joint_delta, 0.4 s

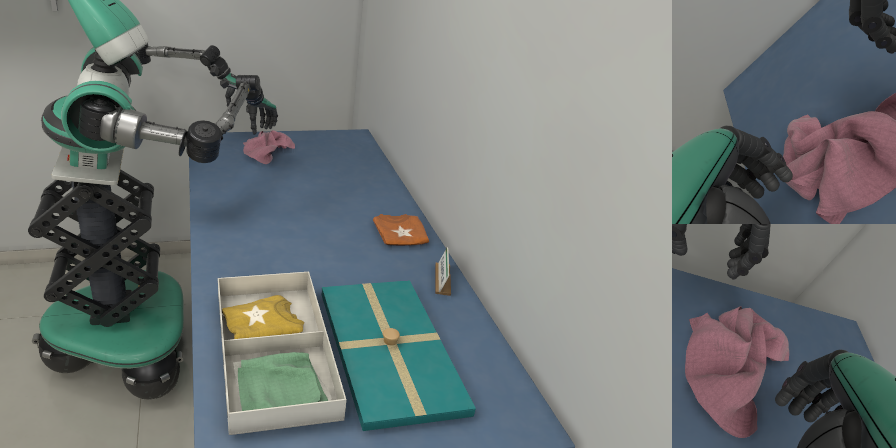R joints 87 16 -70 86 69 -70 12, 542 100 155, -1 -1 -100, 58 82 -1, 48, tips 15 15 124, 21 78 125, 4 78 125, -13 79 122, -27 80 110. L joints 68 83 -53 124 68 -66 38, 489 301 150, 0 0 -100, -100 8 0, 48, tips 15 -15 124, 21 -78 125, 4 -78 125, -12 -79 121, -28 -81 109. Torso joints 209. Base. Camera 325 -1895 990, 22 82 -52, 97 -22 7

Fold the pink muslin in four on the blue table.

R457432491343551567284500t500500500r500500500l500500500 L433490458449456613450501t500500500i500499500m500500500r500500500l500500500 B500500500
